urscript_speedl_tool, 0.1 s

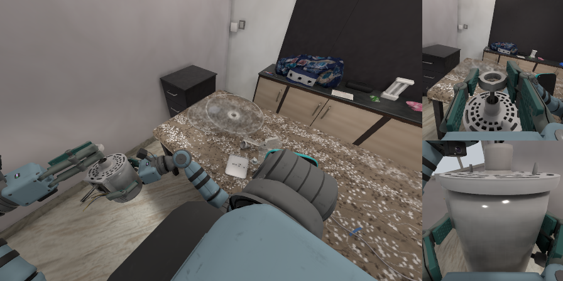R -316 434 212, -95 14 -29, -26 19 95, 111. L -331 301 235, 60 5 80, 79 -20 -58, 45. Camera 701, 0 74 67, 100 0 0

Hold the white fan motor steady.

speedl(in_tool([0.000, 0.000, 0.000, 0.00, 0.00, 0.00]), a=5) # right
rq_move(40) # right
speedl(in_tool([-0.080, 0.005, 0.000, -0.03, -0.02, 0.03]), a=5) # left
rq_move(177) # left
